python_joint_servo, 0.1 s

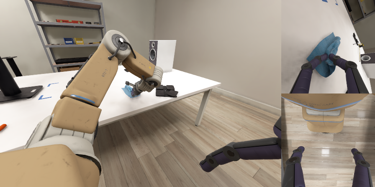R joints 159 -19 -115 56 84 114 -122, 316 44 186, -17 0 -99, 0 100 0, 126, tips 0 -74 146, 0 74 147. L joints -18 141 8 97 -77 -16 8, 434 693 41, 3 84 -53, 51 45 74, 1, tips 0 9 146, 0 -9 147. Torso joints 35. Camera 178 83 361, 41 79 -46, 89 -46 0
right.servo_j([2.767, -0.324, -2.002, 0.971, 1.467, 1.997, -2.137])
right.gripper.move(0.126)
right.move_thumb(0.000, -0.074, 0.146)
right.move_index(0.000, 0.074, 0.147)
left.servo_j([-0.314, 2.455, 0.134, 1.701, -1.343, -0.277, 0.142])
left.gripper.move(0.001)
left.move_thumb(0.000, 0.009, 0.146)
left.move_index(0.000, -0.009, 0.147)
torso.move(0.035)

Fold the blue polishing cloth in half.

right.servo_j([2.769, -0.323, -2.000, 0.971, 1.464, 1.998, -2.139])
left.servo_j([-0.234, 2.421, 0.078, 1.781, -1.281, -0.360, -0.021])
left.gripper.move(0.000)
left.move_thumb(0.000, 0.008, 0.145)
left.move_index(0.000, -0.008, 0.146)
